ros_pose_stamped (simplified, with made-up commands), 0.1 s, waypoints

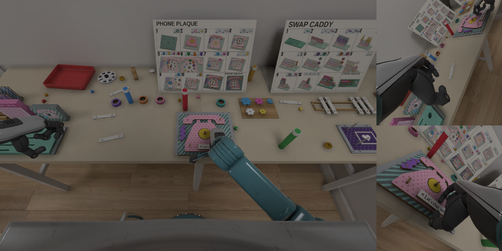R 405 -101 797, 1 -6 -100, 100 -9 2, 14, tips 18 26 106, 19 67 108, 6 43 68. L 342 389 953, 0 0 -100, -87 50 0, 17, tips 17 -24 106, 17 -70 108, 6 -44 74. Base. Head 0 57. Camera 125 0 1388, 54 0 -84, 0 -100 0
right_pose: {position: {x: 0.4054, y: -0.1009, z: 0.7965}, orientation: {x: 0.738, y: 0.675, z: -0.016, w: 0.026}}
right_gripper: {position: 0.0136}
right_thumb: {thumb_x: 0.0181, thumb_y: 0.0264, thumb_z: 0.1064}
right_index: {index_x: 0.0192, index_y: 0.0669, index_z: 0.1082}
right_middle: {middle_x: 0.0063, middle_y: 0.0431, middle_z: 0.0682}
left_pose: {position: {x: 0.3419, y: 0.3895, z: 0.9527}, orientation: {x: 0.500, y: -0.866, z: 0.000, w: 0.001}}
left_gripper: {position: 0.0171}
left_thumb: {thumb_x: 0.0170, thumb_y: -0.0244, thumb_z: 0.1062}
left_index: {index_x: 0.0169, index_y: -0.0695, index_z: 0.1080}
left_middle: {middle_x: 0.0062, middle_y: -0.0437, middle_z: 0.0740}
base: {forward: 0.0000, left: 0.0000, turn_left: 0.000}
head: {pan: 0.000, tilt: 0.999}

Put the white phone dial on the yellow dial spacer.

right_pose: {position: {x: 0.4048, y: -0.1034, z: 0.8108}, orientation: {x: 0.737, y: 0.675, z: -0.016, w: 0.026}}
right_gripper: {position: 0.0132}
right_thumb: {thumb_x: 0.0170, thumb_y: 0.0254, thumb_z: 0.1064}
right_index: {index_x: 0.0171, index_y: 0.0689, index_z: 0.1077}
right_middle: {middle_x: 0.0063, middle_y: 0.0437, middle_z: 0.0738}
left_pose: {position: {x: 0.3419, y: 0.3895, z: 0.9530}, orientation: {x: 0.501, y: -0.866, z: 0.000, w: 0.001}}
left_gripper: {position: 0.0172}
left_thumb: {thumb_x: 0.0171, thumb_y: -0.0246, thumb_z: 0.1062}
left_index: {index_x: 0.0165, index_y: -0.0701, index_z: 0.1081}
left_middle: {middle_x: 0.0062, middle_y: -0.0437, middle_z: 0.0741}
base: {forward: 0.0002, left: 0.0000, turn_left: 0.000}
head: {pan: -0.001, tilt: 0.993}
